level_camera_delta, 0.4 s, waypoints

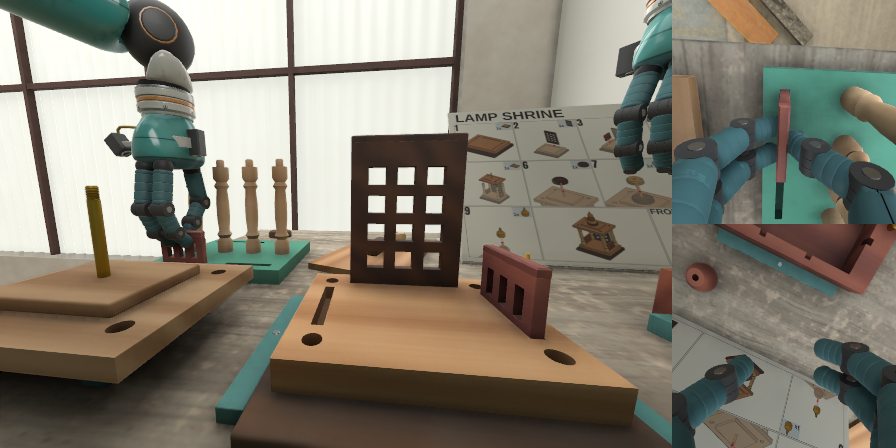R 358 -35 269, 0 100 0, -94 0 -35, 45, tips 0 -32 145, 12 30 146, -12 30 146. L -208 58 320, 0 100 5, 12 -5 99, 1, tips 0 8 145, 12 -10 146, -12 -10 147. Base. Camera 117, 0 14 99, 100 0 0

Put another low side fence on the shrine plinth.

R500500500500500500501t500500500i500500500m500500500 L509446490500510501499t500472481i500523488m500525487
